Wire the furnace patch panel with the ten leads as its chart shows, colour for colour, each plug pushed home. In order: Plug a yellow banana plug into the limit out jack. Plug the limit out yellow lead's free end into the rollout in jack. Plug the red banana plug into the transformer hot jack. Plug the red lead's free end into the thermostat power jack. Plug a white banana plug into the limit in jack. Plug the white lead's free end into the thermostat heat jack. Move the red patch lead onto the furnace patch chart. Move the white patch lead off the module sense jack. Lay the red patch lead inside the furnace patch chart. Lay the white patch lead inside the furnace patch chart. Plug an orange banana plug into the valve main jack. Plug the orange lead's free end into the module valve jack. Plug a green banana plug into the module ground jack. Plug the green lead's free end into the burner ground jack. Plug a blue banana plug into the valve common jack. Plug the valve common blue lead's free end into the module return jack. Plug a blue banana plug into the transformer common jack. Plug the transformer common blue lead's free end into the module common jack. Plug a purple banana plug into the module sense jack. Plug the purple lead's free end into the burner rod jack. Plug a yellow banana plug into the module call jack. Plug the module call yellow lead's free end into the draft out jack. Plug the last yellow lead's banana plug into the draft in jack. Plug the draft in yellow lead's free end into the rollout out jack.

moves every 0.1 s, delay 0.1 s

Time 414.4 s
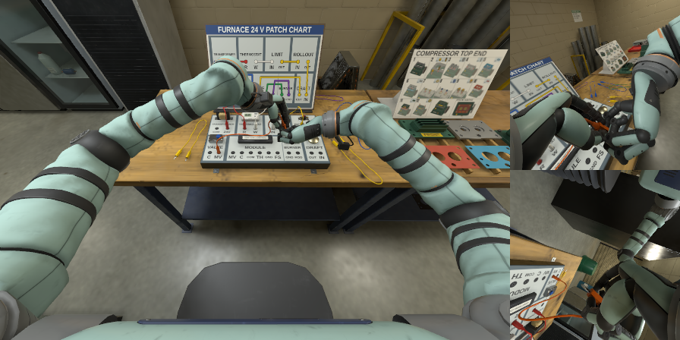C554 R521582345451547574417500445003t515527590i515548592m505538552e609581278 L521577346544587477447504415006t513472604i520454605m505453605e423562309 E500549

Rt500498499i500502499
Rt500498499i500502499
Rt500497500i500503500
Rt499492500i499509500m500499504
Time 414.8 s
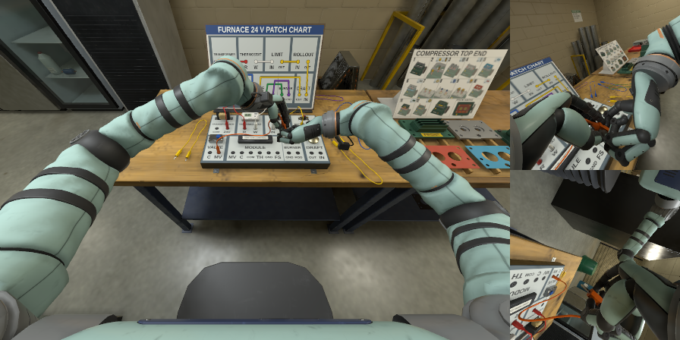C554 R521582345451547574417500445007t515525590i515550591m505538552e609581278 L521577346544587477447504415006t512472604i520454605m505453605e423562309 E500549

Rt499493501i499509500m500499505
Rt499497500i499507500
Rm500500505
R501497497m500500505
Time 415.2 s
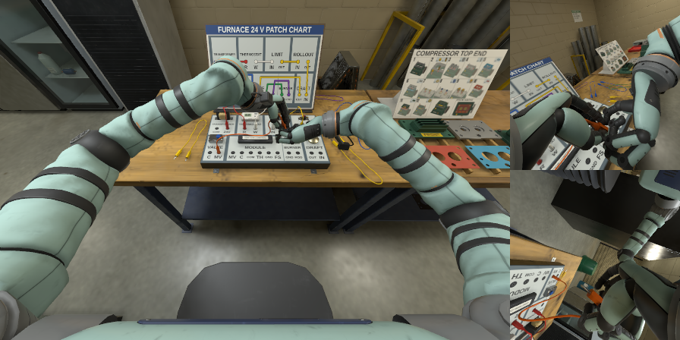C554 R521582345451547574417500445018t514518591i514559591m505537557e609581278 L521577346544587477447504415006t512472604i520454605m505453605e423562309 E500549

R503494493
R507491487m500499503
R512488482499502500500
R514488482498505499500t499494500i499506500 L498499500500499501500
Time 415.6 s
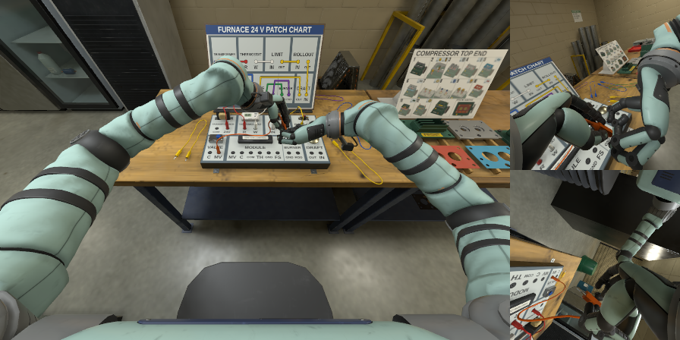C554 R523580342451547574417500445017t514519591i514560591m505537562e611580276 L521577346544587477447504415006t512472604i520454605m505453605e423562309 E500549

R512490485497508499500t499489501i498511501 L495501502501498502500
R510494491496512498500t499488504i499512504 L489504506502496504500
R507498498494515498500 L483507511503493506500
R504500501494516498500 L477510515504490508500
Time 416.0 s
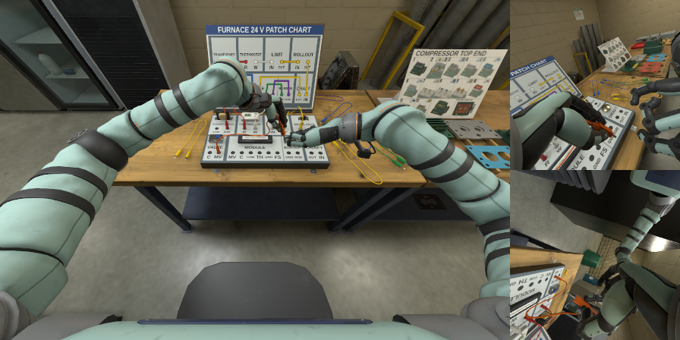C554 R529577337462551577410500456030t513510592i513569593m505536563e618574270 L518578348542588479450504414006t512472604i520454605m505453605e422562309 E500549

R503501503494516498500 L473512518504488509500
R503500503494517498500 L472512519505488510500m500505498
R504501503494517498500 L471513519506488511500
R504501503494517499500 L472513519506488511500t501488496i498506498m499506497
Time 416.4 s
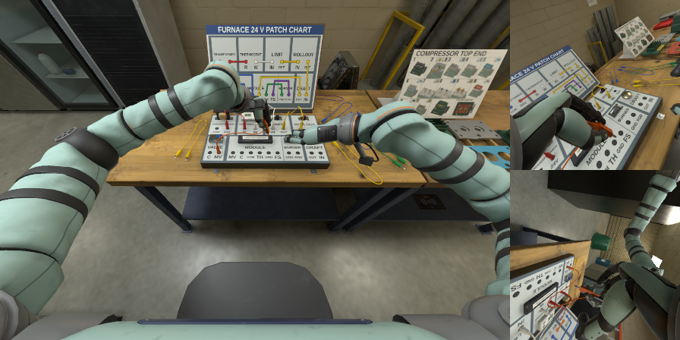C554 R532578338484559579402499480036t513506595i513573595m505536563e620570271 L508584356532594492465504407006t512472604i520455605m505453605e418560308 E500549

R504501503493517500500 L472514520505487511500t501487496m499507497
R504501503493517500500 L472514520505487511500t501486495i498507497
R504501503494517500500 L472513519505488511500t501485495i498508497m500508496
R504502504494517501500 L472513515505489510500
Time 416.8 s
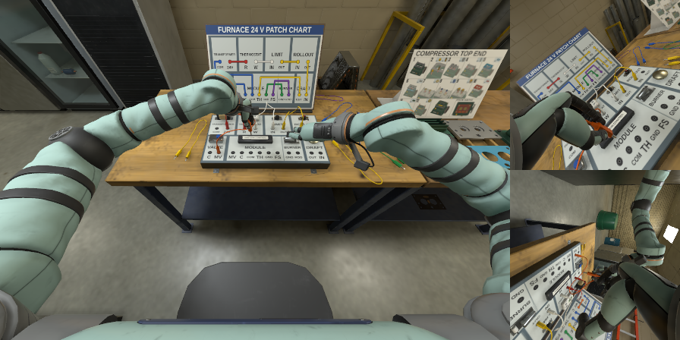C554 R535579340504567574400499507036t513506595i513573595m505536563e618569275 L495591367517598504482507402005t512472604i520455605m505453605e417559308 E500549

R504502504493518501500 L472513510505489509500
R503501503493518501500 L474514501504492507500
R504501503494517502500 L476515491503495505500
R504501504495517503500 L481518486501497503500t502490497i500504498m499506497
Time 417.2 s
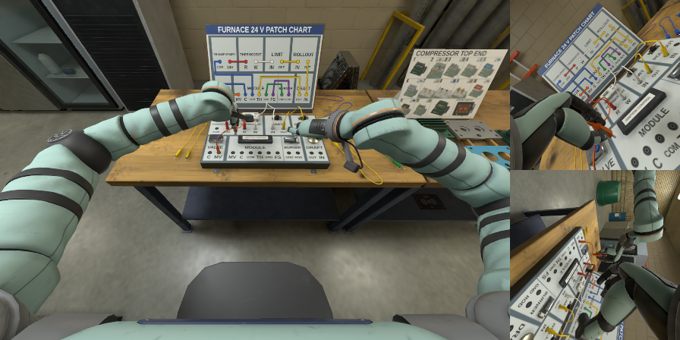C554 R538581342522574563406499533036t513506595i513573595m505536563e614568280 L482598372503599513496513401005t511472604i519456605m506453605e414561306 E500549

R505501504495517503500 L488521486
R505502504494516502500 L493523489i499504499
R504501504495514502500 L497522494
R503500503496511502500 L499518498
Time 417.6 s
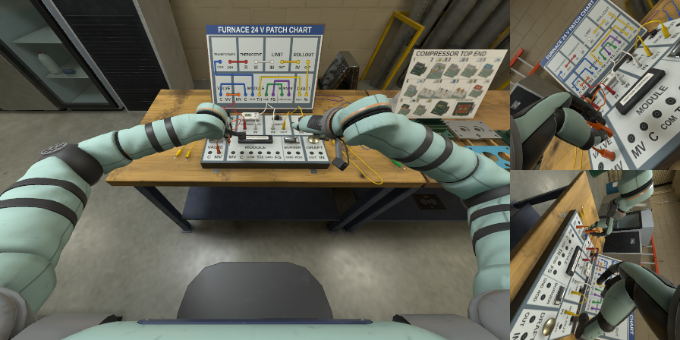C554 R541582344533580550417499556036t513506595i513573595m505536563e611567284 L476608367500599514498514401005t512472604i520455605m506453605e409566303 E500549

R502499501498507501500 L499511499
R501499499499504501500 L500505498
hold
hold
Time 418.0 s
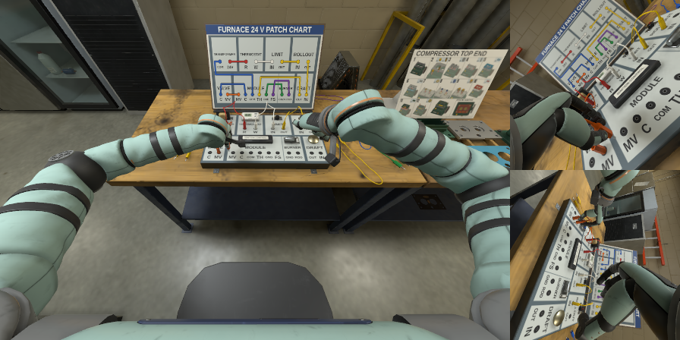C554 R542583344537583542425500566036t513506595i513573595m505536563e609566286 L476614366500599513498513401006t512472604i520455606m506453605e409570302 E500549

hold
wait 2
Lt503489497
hold
R499498499
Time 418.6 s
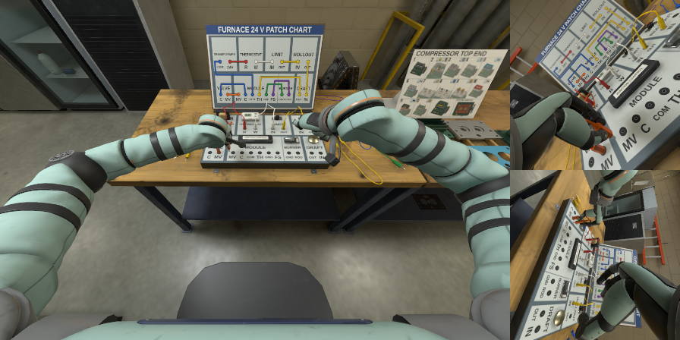C554 R542583344537583542425500566036t513506595i513573595m505536563e609566286 L476614366500599513498513401006t512472604i520455606m506453605e409570302 E500549

hold
hold
L506502501500500497500
R499499498 L511505503500501494500
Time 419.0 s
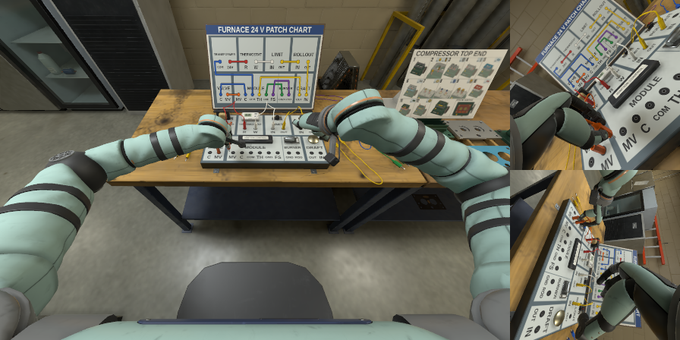C554 R542583345537583542425500566036t513506595i513573595m505536563e609566286 L476614366500599513498513401006t513472604i520455606m506453605e409570302 E500549

L507506504
L500507504500500499500
R500498499 L497506504
L497504503
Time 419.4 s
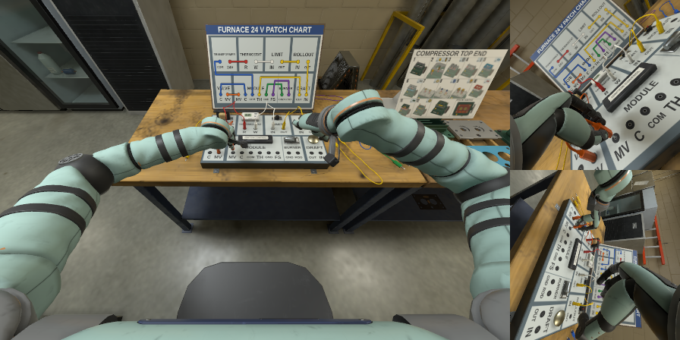C554 R542583344537583542425500566036t513506595i513573595m505536563e609567286 L479618368505599513498513401006t513472604i520455606m506453605e411572302 E500549

L498504502
L498503501
L499504500
L500505499
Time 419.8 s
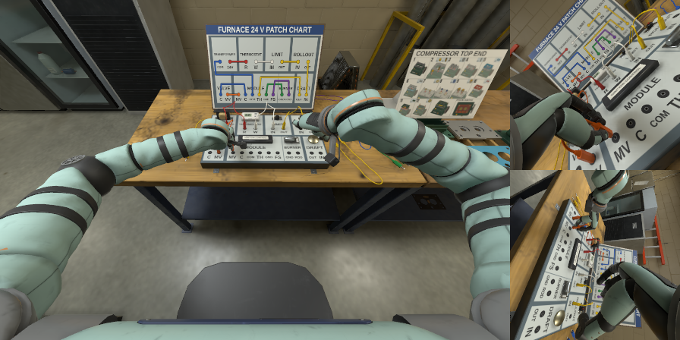C554 R542583344537583542425500566036t513506595i513573595m505536563e609566286 L478620370505599513498513401006t513472604i520455606m506453605e411573302 E500549

hold
Lt501488496
L499501499t501486495i499506497m499507497
Lt502485495i499507497
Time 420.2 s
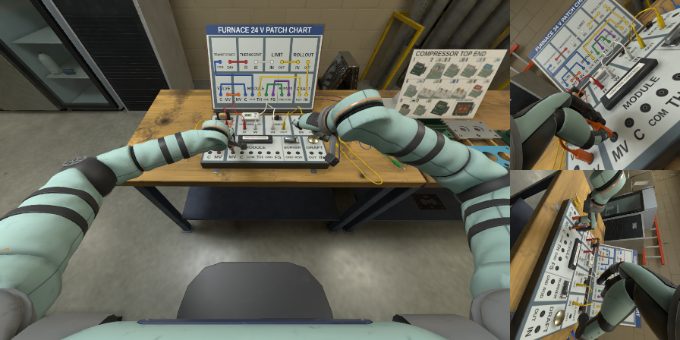C554 R542583345537583542425500566036t513506595i513573595m505536563e609567287 L478621370505599513498513401005t512472604i520455606m506453605e412574302 E500549

hold
L500503499m499508496
L500506499
L499508498
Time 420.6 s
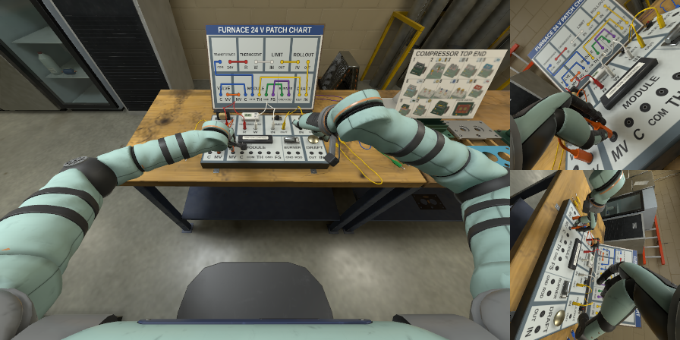C554 R542583345537583542425500566036t513506595i513573595m505536563e609567287 L478622370505599513498513401005t512472604i521455605m505453605e412574302 E500549

L499508498
L500511499
L500512499
L499510499
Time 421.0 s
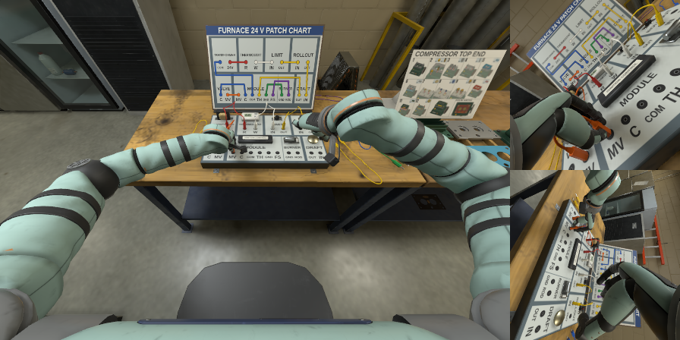C553 R542583345537583542425500566036t513506595i513573595m505536563e609567287 L479624370505599513498514401003t512470603i521456605m505453605e412575302 E500549

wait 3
L499502500
L499501500i497507497
L499500500t501493498i498501499m500502499
Lt500505500i500490500m500491500
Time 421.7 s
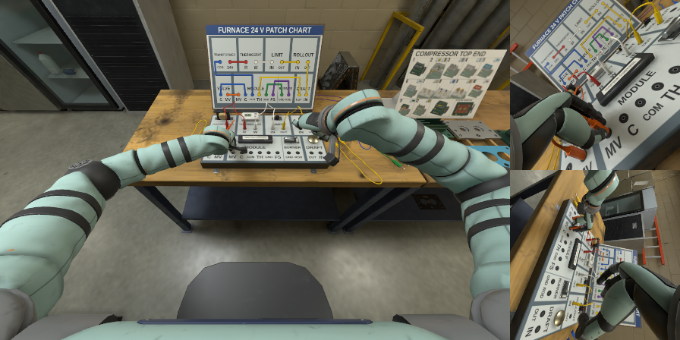C553 R542583345537583542425500566036t513506595i513573595m505536563e609567287 L479625370505599513498513401003t513470603i521456605m505453605e412576301 E500549

Lt500513501i501485500m500484500
Lt500515501i501484500m501482501
Lt500513501i500487500m500489501
Lt500506500i499494500
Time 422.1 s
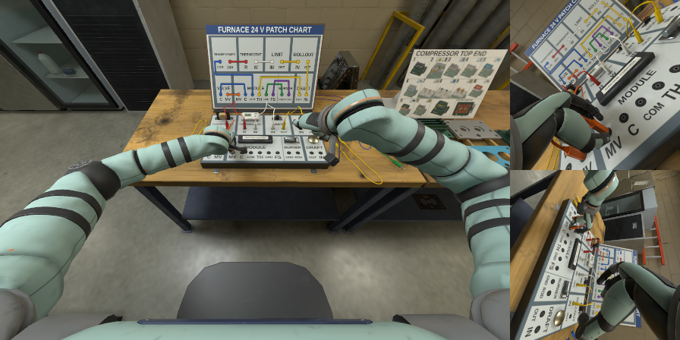C554 R542583345537583542425500566036t513506595i513573595m505536563e609566286 L478625370505599513498513401026t513480604i521443605m505440605e413576301 E500549

Lt500501500
hold
hold
hold
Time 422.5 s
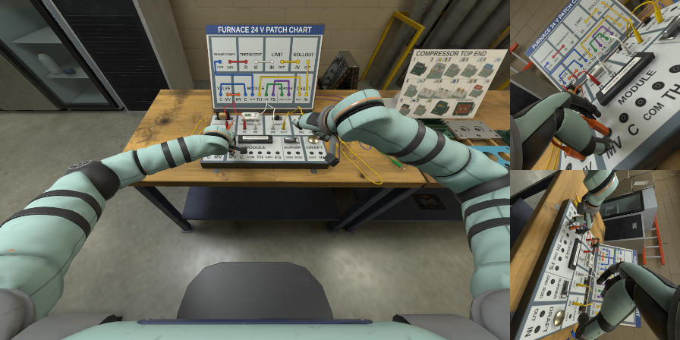C554 R542583344537583542425500566036t513506595i513573595m505536563e609566286 L478625370505599513498513401036t513485604i520436605m505436606e412576301 E500549

hold
L500495498498500500500t500494500i500505500m500506500
L500491498496500501500e502490506
L500487499494500502500
L501484500493500503500t500496499m500502499
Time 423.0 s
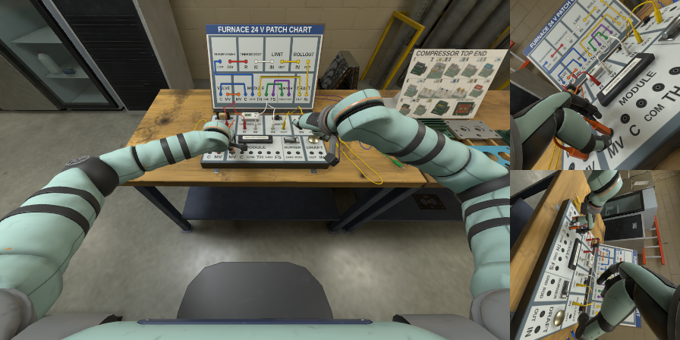C554 R542583344537583542425500566036t513506595i513573595m505536563e609566286 L478623369504600509498509400027t513481605i520441605m505441606e413574302 E500549

L501485500494500502500t501485496i499507498m500507497
L500489499495500501500t500498500i500501500m500502500
L500493499497500501500t501489497i500506499m500506498
L500497499t499507502i501498501m500497501
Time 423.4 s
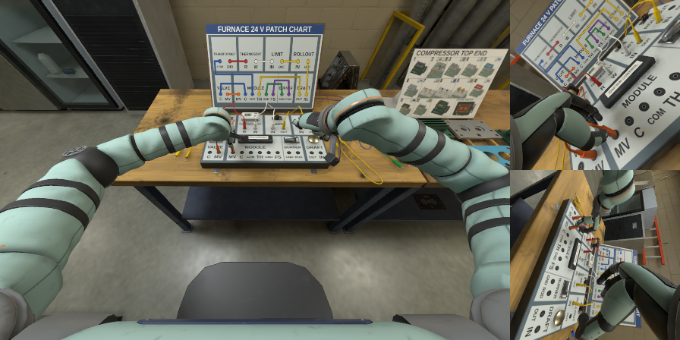C554 R542583344537583542425500566036t513506595i513573595m505536563e609566286 L479618369501600500498500400015t513473603i519444604m505445604e414569304 E500549

hold
Lt499504502i500500501m500500502
Lt500497501i500503501m500503501
Lt500495500i500504500m500504500
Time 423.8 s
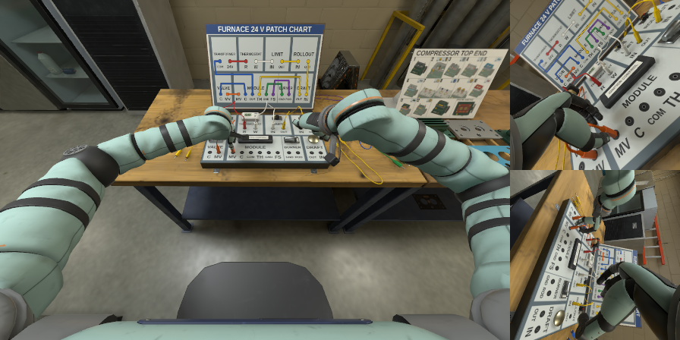C554 R542583344537583542425500566036t513506595i513573595m505536563e609566286 L479618369501600500498500400019t513476605i520444605m505444605e415569305 E500549

Lt500494500i500506500m500505500
Lt500495500i500506500m500505500
Li500505500m500505500
Lt500495499i499503499m500502499
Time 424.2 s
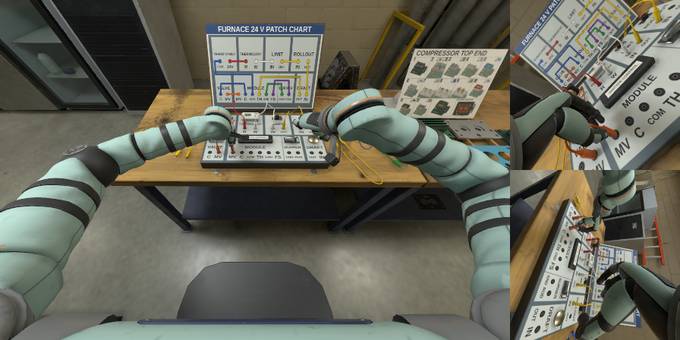C554 R542583344537583542425500566036t513506595i513573595m505536563e609566286 L479618369501600500498500400007t513470605i520451606m505450605e415569305 E500549

Lt501485495i499507497m500507497
Lt500499500i500501500m500501500
L499502499
L499505499t499503500i500498501
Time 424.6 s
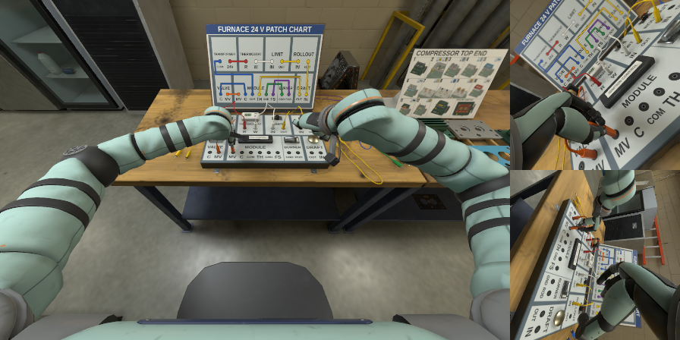C554 R542583344537583542425500566036t513506595i513573595m505536563e609566286 L479618369501600500498500400000t513466604i520454605m505454604e415569305 E500549

L500507499t499502500
L500509498m501498502
L499511498
L499512498m501496504
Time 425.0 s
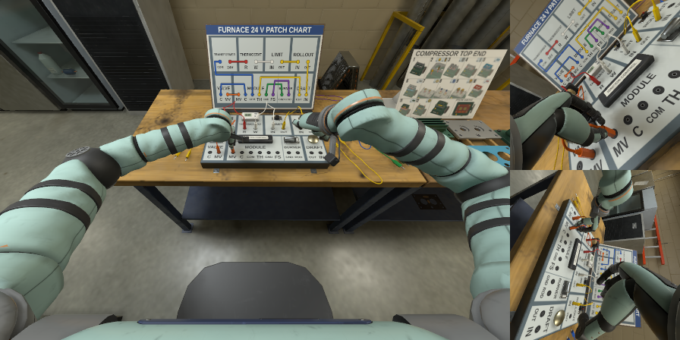C553 R542583345537583542425500566036t513506595i513573595m505536563e609566287 L479620370501600501498501400003t513470605i520453605m505456603e415570305 E500549

L500509498m501495504
Lt500498500m501494505
Lm501493506
Lt500497500m501492506
Lt500497499
Lt500496499i501501500m501491506
L500508498m501490507
L500505498t500496499m501489507
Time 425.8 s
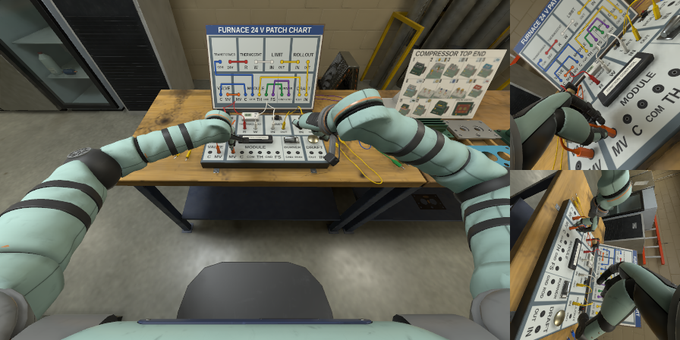C553 R542583345537583542425500566036t513506595i513573595m505536563e609567287 L478620370500600501498501400003t513470605i520453605m505456603e415570305 E500549

L500501498t500499499i500497500m501485507
Lt500506499i499491500m500478506
L500502499t500514499i500486500m500470503
Lt500516500i500486500m500466501
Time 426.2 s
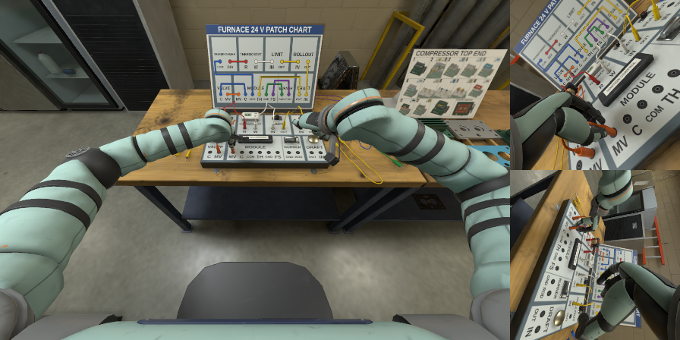C554 R542583345537583542425500566036t513506595i513573595m505536563e609566287 L479620369500600500498500400005t513469604i520451605m505454605e415570305 E500549

Li500490500m500479499
Lm500503498
Lm500512499
Lm500511499
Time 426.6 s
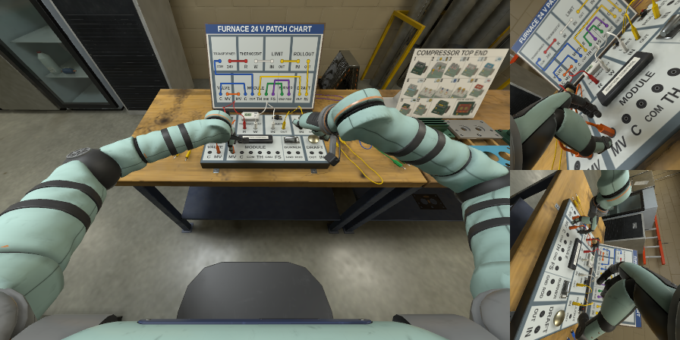C554 R542583344537583542425500566036t513506595i513573595m505536563e609566286 L479621369501600500498500400041t513484604i520437605m505425606e415570304 E500549

hold
hold
hold
hold
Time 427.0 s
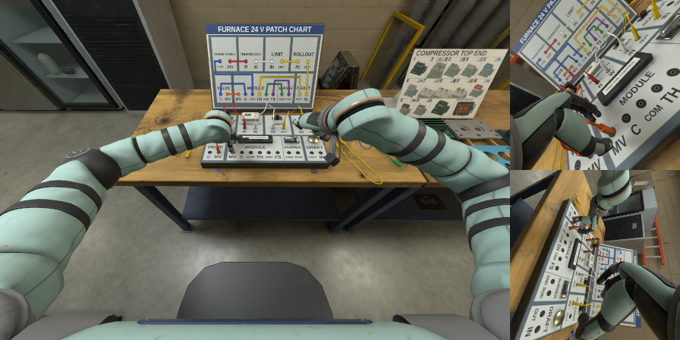C554 R542583344537583542425500566036t513506595i513573595m505536563e609566286 L479621369501600500498500400037t513485604i520436605m505436605e415570304 E500549

R500499499500502500500 L500495499
R501499500499504501500 L500490499
R502500501498508502500 L499482499
R504501503497512503500 L499474499
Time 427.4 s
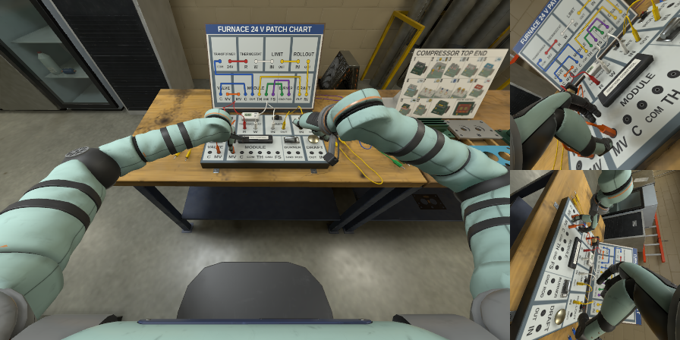C554 R542583345537584540427500568036t513506595i513573595m505536563e609566287 L479619369501600500498500400037t513485604i520436605m505436605e415569304 E500549

R505501504497514504500 L498468497
R505502504497516505500 L497465495501500499500
R506502504496517505500 L493466490501500497500
R506502504496517505500e493501506 L489469484502500494500e478485493
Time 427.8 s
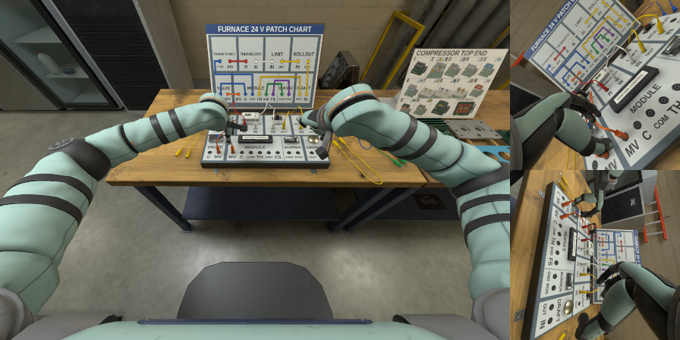C554 R544584346539588528443499582036t513506595i513573595m505536563e607565289 L478606368501600501498501400037t513485604i520436605m505436605e412563305 E500549

R506501504497517505500e493502505 L483474477504499492500
R506501504498517505500 L477479470505499490500
R506501504499517505500 L473484465505499487500
R506502503499516506500 L472488463505499486500
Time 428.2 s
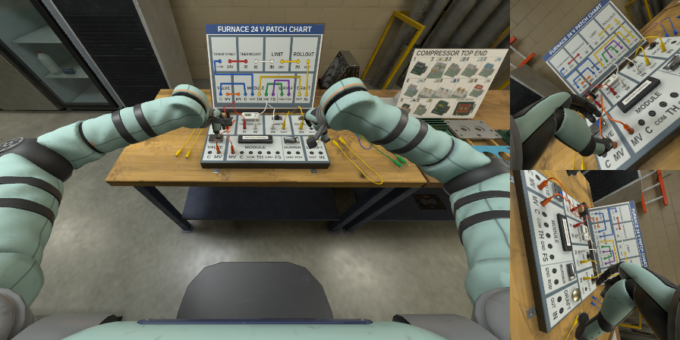C554 R548586348537592513467500594036t513506595i513573595m505536563e604565291 L471595359513599507500507400037t513485604i520436605m505436605e398559298 E500549

R507502503499516506500 L475490466505499488500
R507502504499517506500 L479491471505499490500
R508502505499517506500 L485493479503500492500
R508502504500517506500 L491496487501500495500
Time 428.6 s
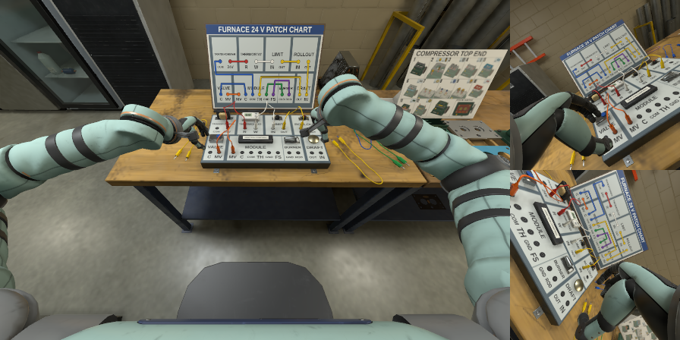C554 R551588350530595503493500600036t513506595i513573595m505536563e604564292 L461590345531594516503515401037t513485604i520436605m505436605e380558282 E500549

R508502504501517506500 L497498494
R508502504501517506500
R508502503501516506500 L500499499
R508502503502516506500
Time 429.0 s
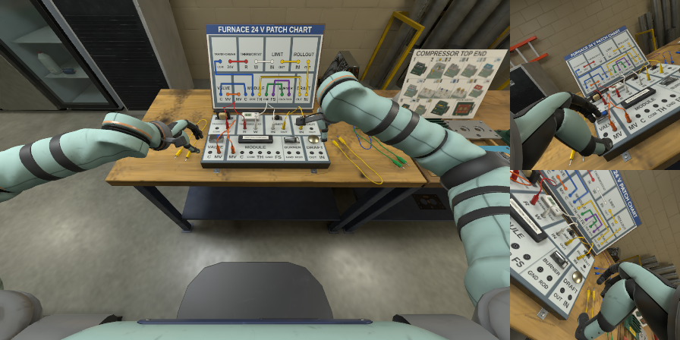C554 R554589352520598496519500598036t513506595i513573595m505536563e603563293 L458589342535592517504516401037t513485604i520436605m505436605e377557278 E500549

R507502503502517506500
R507502502502517506500
R508502502503517505500
R508502503503516505500
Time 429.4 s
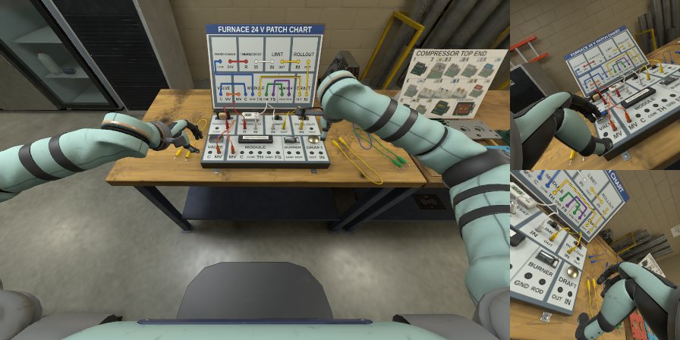C554 R557591354510599495544500590036t513506595i513573595m505536563e603562293 L458589342535592516504516401037t513485604i520436605m505436605e377557277 E500549

R507501503503515505500
R505501501503513504500
R504501500502509503500
R503499500501505502500
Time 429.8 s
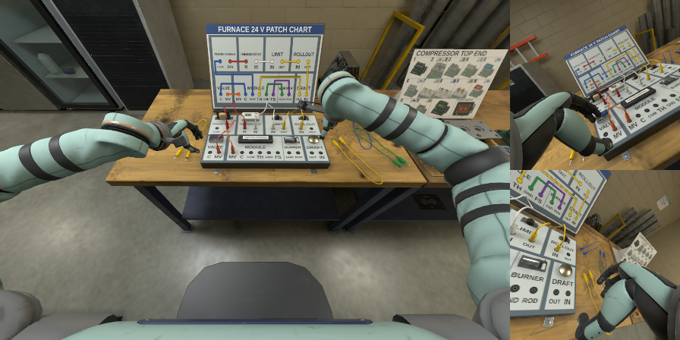C554 R559592355502600498564500577036t513506595i513573595m505536563e603561294 L458589342535592516504516401037t513485604i520436605m505436605e377557277 E500549

hold
hold
R500499499
Re498505500
